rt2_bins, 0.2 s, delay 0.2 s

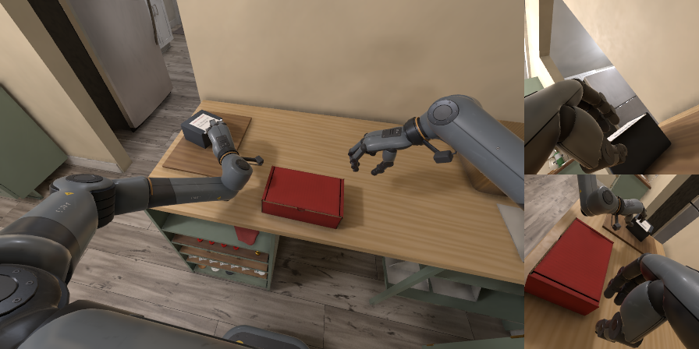R 581 -180 951, 0 1 -100, 22 97 1, 31, tips 17 23 124, 26 70 125, 6 71 124, -13 40 67. L 692 291 896, 63 51 -58, -46 -36 -81, 27, tips 17 -24 123, 25 -69 124, 6 -68 125, -13 -40 67. Base. Head 12 50. Camera 125 16 1408, 63 13 -77, 21 -98 0

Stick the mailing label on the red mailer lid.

0 128 128 128 128 128 128 172 128 128 128 128 128 128 128 128 128 128 128 128 137 135 127 128 129 128 204 128 124 127 128 129 128 128 130 128 128 128 128 128 128 128 128 128
